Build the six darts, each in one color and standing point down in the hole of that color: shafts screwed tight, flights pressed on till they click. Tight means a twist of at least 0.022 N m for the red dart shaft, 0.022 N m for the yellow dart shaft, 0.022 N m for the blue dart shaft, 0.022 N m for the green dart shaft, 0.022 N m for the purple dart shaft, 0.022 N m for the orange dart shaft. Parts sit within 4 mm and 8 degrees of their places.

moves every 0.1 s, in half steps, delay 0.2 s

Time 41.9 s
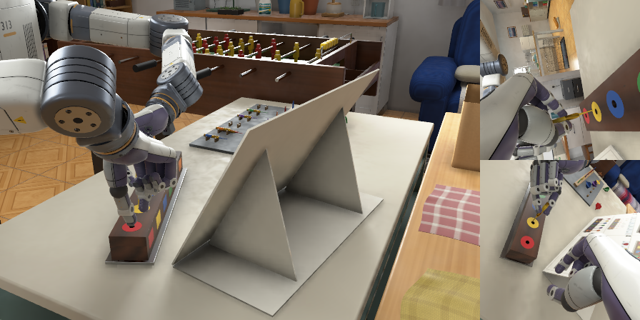C524 R464579387501600500529500596010t515529624i515564625m506543574r490540566l478539560e380534357 L456585426523557421595506531000t516464624i516445626m506456568r490459560l479460554e454543548

L500510498502502491500
L500514498502500491500
L500518500
L500518500
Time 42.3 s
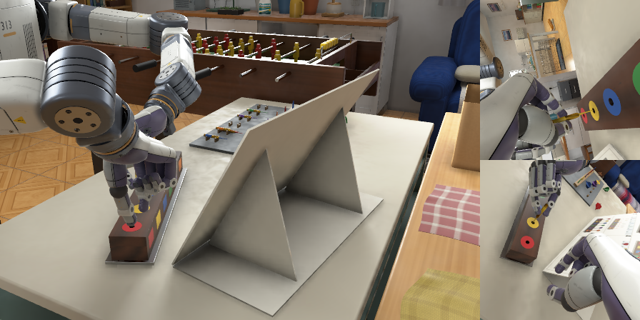C524 R464579387501600500529500596010t515529624i515564625m506543574r490540566l478539560e380534357 L456587426524557421595501530000t516464624i516445626m506456568r490459560l479460554e454542547

L500516500
L500508500
L500504500
hold
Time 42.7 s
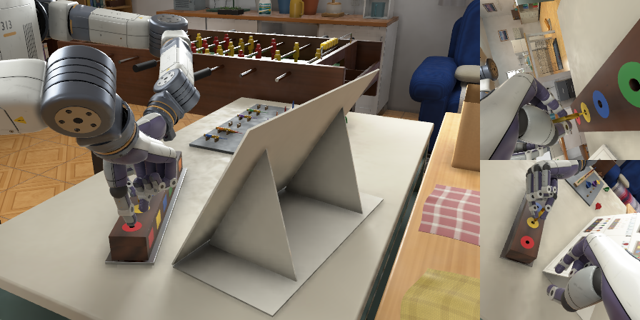C524 R465579387500600500529500596010t515529624i515564625m506543574r490540566l478539560e380534357 L456590425526557422595499531000t516464624i516445626m506456568r490459560l479460554e454543547

L500500500
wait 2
L500500500
L500502500t500495499
L500506500
L500508500
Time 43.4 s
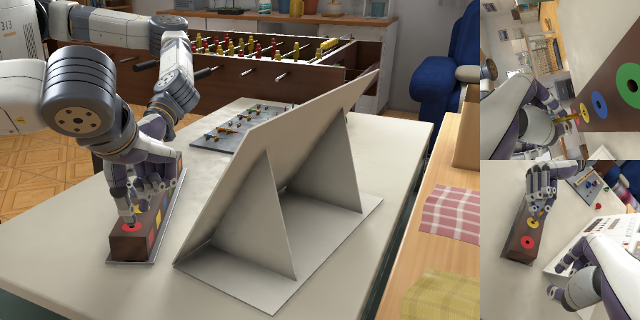C524 R465579387500600500529500596010t515529624i515564625m506543574r490540566l478539560e380534357 L456590425526557422595499531000t516464624i516445626m506456568r490459560l479460554e454543547

L500506500
L500504500
hold
hold
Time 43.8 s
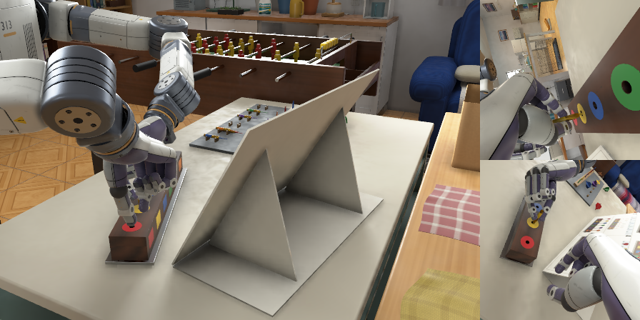C524 R465579387500600500529500596010t515529624i515564625m506543574r490540566l478539560e380534357 L456591425526557422595499531000t515464625i516445626m506456568r490459560l479460554e454544547

hold
L498502500
L498504502
L500506502502500502500
L500510500
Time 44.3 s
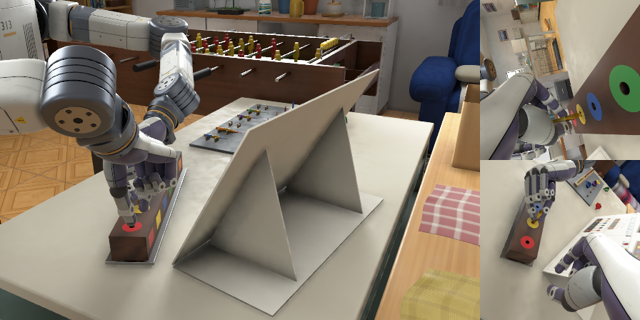C524 R465579387500600500529500596010t515529624i515564625m506543574r490540566l478539560e380534357 L455592425526557422595499531000t515464625i516445626m506456568r490459560l479460554e454544546

L498514500
L498518500
L500516500
L500512500
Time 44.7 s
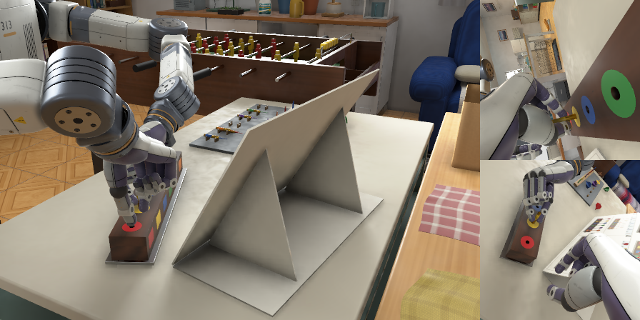C524 R464579387500600500529500596010t515529624i515564625m506543574r490540566l478539560e380534357 L455594426525558422595499531000t515464625i516445626m506456568r490459560l479460554e453545546

L500508500
hold
L500500500
hold
